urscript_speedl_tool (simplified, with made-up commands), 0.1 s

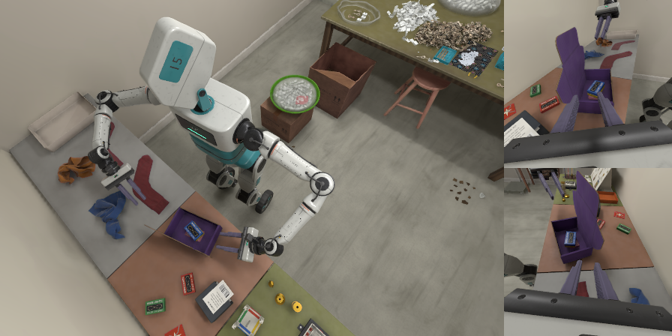R -598 1065 362, 43 73 -53, -79 2 -61, 30. L -212 1107 180, -87 46 18, 20 -1 98, 45. Base. Camera 1280, -6 90 43, 100 7 0

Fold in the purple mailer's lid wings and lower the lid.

right: speedl(in_tool([0.148, 0.069, 0.044, 0.46, 0.11, -0.50]), a=5)
right: rq_move(195)
left: speedl(in_tool([0.016, -0.213, -0.048, -0.36, 0.28, 0.12]), a=5)
left: rq_move(164)
set_base([0.000, 0.000, 0.00])
